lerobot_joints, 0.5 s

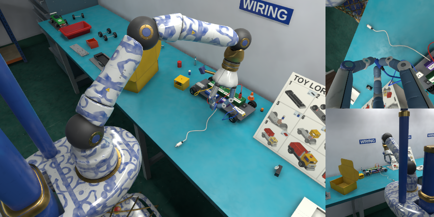R joints -12 47 -41 72 20 88 -30, 527 -110 169, -33 -2 -94, 94 4 -33, 14, tips 0 -23 146, 11 -1 143, -11 -1 143. Torso joints 506. Base. Camera -21 -529 790, 42 59 -69, 79 -61 -5
{"j1.pos": -12.0, "j2.pos": 46.7, "j3.pos": -40.7, "j4.pos": 72.1, "j5.pos": 19.5, "j6.pos": 88.3, "j7.pos": -29.7, "grip.pos": 10, "thumb_x.pos": 0.0, "thumb_y.pos": -22.7, "thumb_z.pos": 146.3, "index_x.pos": 11.5, "index_y.pos": -0.5, "index_z.pos": 142.8, "middle_x.pos": -11.1, "middle_y.pos": -0.6, "middle_z.pos": 142.5, "t1.pos": 506.4, "forward.pos": 0.0, "left.pos": 0.0, "turn_left.pos": 0.0}

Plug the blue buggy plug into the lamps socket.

{"j1.pos": -14.1, "j2.pos": 42.5, "j3.pos": -38.2, "j4.pos": 71.1, "j5.pos": 27.3, "j6.pos": 71.6, "j7.pos": -25.2, "grip.pos": 0, "thumb_x.pos": 0.0, "thumb_y.pos": -22.2, "thumb_z.pos": 146.1, "index_x.pos": -6.5, "index_y.pos": -1.7, "index_z.pos": 133.8, "middle_x.pos": 6.8, "middle_y.pos": -2.8, "middle_z.pos": 133.0, "t1.pos": 506.5, "forward.pos": -0.2, "left.pos": 0.1, "turn_left.pos": 0.0}
